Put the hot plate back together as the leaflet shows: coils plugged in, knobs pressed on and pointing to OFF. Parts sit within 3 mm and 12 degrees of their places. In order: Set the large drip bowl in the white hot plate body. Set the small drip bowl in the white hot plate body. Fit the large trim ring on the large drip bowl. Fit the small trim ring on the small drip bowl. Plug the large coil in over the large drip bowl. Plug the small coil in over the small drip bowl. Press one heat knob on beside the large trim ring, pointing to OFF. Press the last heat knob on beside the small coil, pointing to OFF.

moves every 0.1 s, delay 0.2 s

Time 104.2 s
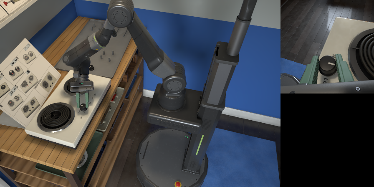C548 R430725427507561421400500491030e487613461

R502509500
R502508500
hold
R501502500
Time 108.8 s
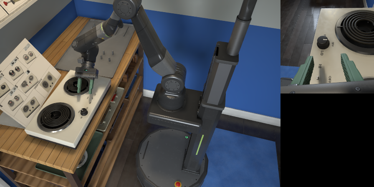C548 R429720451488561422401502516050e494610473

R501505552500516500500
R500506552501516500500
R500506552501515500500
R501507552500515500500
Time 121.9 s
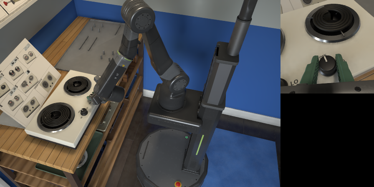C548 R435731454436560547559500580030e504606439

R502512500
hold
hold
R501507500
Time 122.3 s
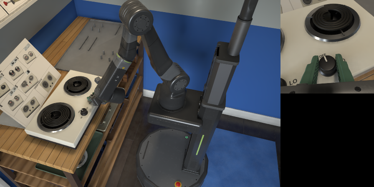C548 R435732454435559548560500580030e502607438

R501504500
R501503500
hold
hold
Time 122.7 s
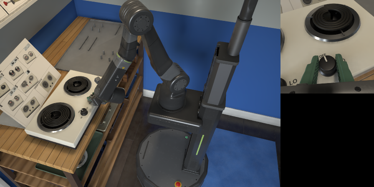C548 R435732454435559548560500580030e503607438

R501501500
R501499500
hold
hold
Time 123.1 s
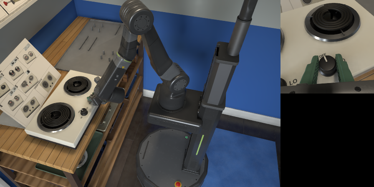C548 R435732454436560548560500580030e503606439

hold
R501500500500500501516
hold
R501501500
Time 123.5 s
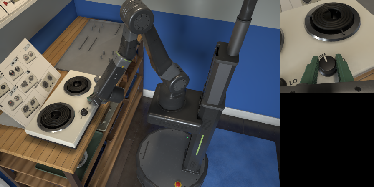C548 R435732454436561547560500580030e504606439

hold
hold
hold
hold
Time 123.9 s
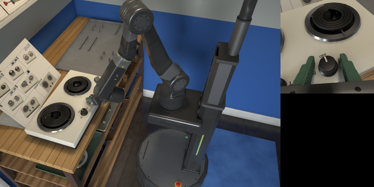C548 R435732454436560547560500580046e503606439

hold
R503491500
R504481499500500500534
R507473497
R508468495
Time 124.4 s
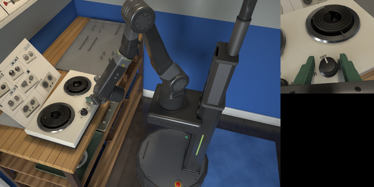C548 R435729454436560547560500580046e505605440

R513463491
R518460488
R521459486
R520461486
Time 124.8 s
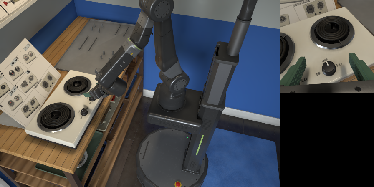C548 R439714451436560547560500580080e521598447

R515471488
R510481492
R505492496
R503498499
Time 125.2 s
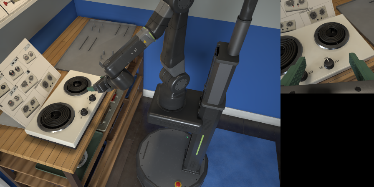C548 R447699445436560547559500580080e540595455

hold
hold
hold
hold
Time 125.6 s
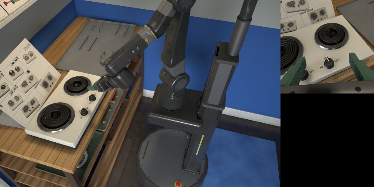C548 R447697445436560547560500580080e542594456

hold
hold
hold
hold
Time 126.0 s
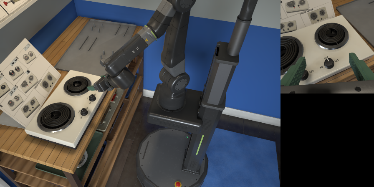C548 R447697445436560547560500580080e542594456

hold
hold
hold
hold
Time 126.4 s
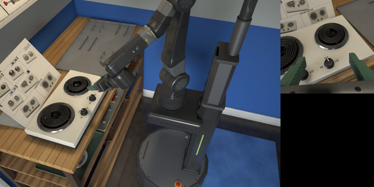C548 R447697445436560547560500580080e542594456

done
